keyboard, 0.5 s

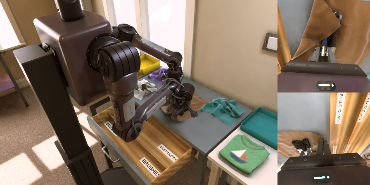R 116 750 779, -20 94 26, -79 0 -61, 2. L 135 782 930, 0 100 -1, 79 0 62, 26. Base. Camera 1613, -6 59 80, 100 10 0

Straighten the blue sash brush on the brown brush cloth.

R> z2 L> x5
